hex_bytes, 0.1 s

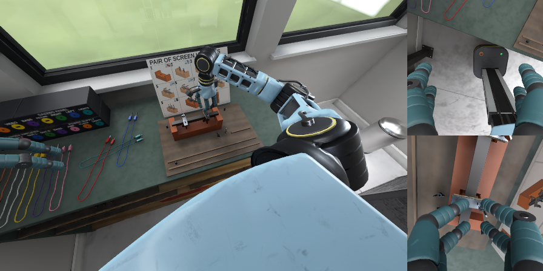R 12 475 454, 0 100 0, -54 0 84, 14, tips 19 -15 131, 19 15 131, -19 15 131, -19 -15 131. L -342 250 62, 0 100 0, 81 0 59, 112, tips 19 66 131, 19 -66 131, -19 -66 131, -19 66 131. Base. Head -36 58. Camera 629, 0 85 52, 100 0 0

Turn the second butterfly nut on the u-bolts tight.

80C8188028007FE596DE6800800800800800800800800800800800800800800800800800800000800800800800800800800800800800800800800800800800800
